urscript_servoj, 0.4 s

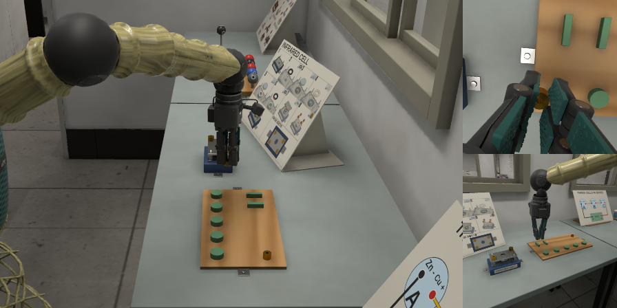R joints 124 20 57 95 -58 -70 -106, 752 15 107, 1 0 -100, -24 -97 0, 13. Torso joints 467. Camera 681 -1275 728, 6 90 -43, 100 -5 2
servoj([2.1717, 0.3403, 0.9937, 1.6562, -1.0109, -1.2273, -1.8510])
rq_move(226)
set_torso([0.467])

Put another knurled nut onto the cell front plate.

servoj([2.1073, 0.2433, 1.1142, 1.6324, -1.0512, -1.2621, -2.2838])
rq_move(254)
